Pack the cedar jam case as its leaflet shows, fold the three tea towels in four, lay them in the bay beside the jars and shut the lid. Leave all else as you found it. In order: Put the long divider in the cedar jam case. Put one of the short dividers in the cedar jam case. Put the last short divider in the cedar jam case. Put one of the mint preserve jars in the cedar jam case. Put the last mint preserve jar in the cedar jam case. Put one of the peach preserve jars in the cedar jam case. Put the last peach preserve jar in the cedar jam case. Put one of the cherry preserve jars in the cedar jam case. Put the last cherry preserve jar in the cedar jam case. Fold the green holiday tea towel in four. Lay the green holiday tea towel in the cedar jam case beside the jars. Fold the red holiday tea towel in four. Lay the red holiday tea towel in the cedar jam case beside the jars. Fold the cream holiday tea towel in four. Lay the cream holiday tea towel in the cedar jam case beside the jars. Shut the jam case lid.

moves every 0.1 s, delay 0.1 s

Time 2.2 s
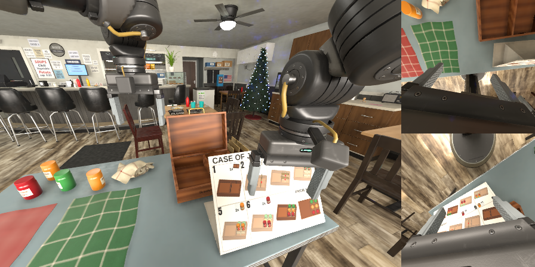C523 R541556300500600500400500507110e600492279 L457532338500600500600500493110e438477277 E504523

hold
E510506
E535520
E569540
E599557
E615567
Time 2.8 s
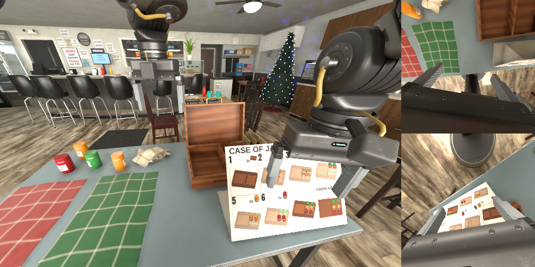C531 R557553289500600500404500529110e610488255 L484528345500600500596500471110e451474290 E517531

E612565
E590552
E555532
hold
hold
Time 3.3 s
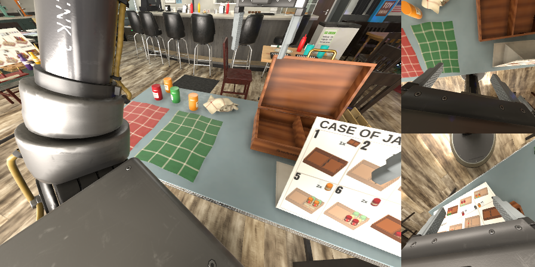C545 R578547262500600500426500567110e612482209 L536522343500600500574500433110e483468307 E542545

hold
hold
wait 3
R500497500e500497500 L500497500e500497500
R500491500e500492500 L500491500e500492500
R500485500e500485500 L500485500e500485500
